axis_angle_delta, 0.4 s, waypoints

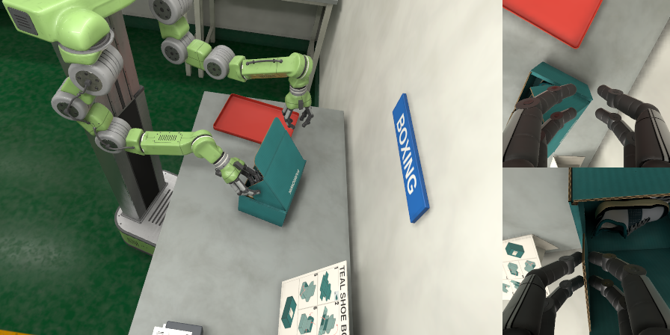R 557 -122 972, 81 0 -59, 2 100 2, 4, tips 19 -10 147, 18 10 147, -18 10 147, -18 -10 146. L 601 189 1048, 16 0 -99, 84 52 14, 27, tips 18 22 146, 18 -21 147, -18 -21 147, -18 21 147. Base. Camera 729 -773 2014, -17 57 -80, 92 38 7

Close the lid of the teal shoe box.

right position: 0.0 0.0 0.0; rotation: 0.83 -0.47 0.31 0.1; gripper: 0.4; thumb: 0.0 0.0 0.0; index: 0.0 -0.1 0.0; middle: 0.0 0.0 0.0; ring: 0.0 0.0 0.0
left position: 0.7 -8.2 0.7; rotation: 0.08 0.28 -0.96 25.2; thumb: 0.0 0.1 0.0; index: 0.0 0.0 0.0; middle: 0.0 0.0 0.0; ring: 0.0 0.0 0.0
base: 0.0 0.0 0.0
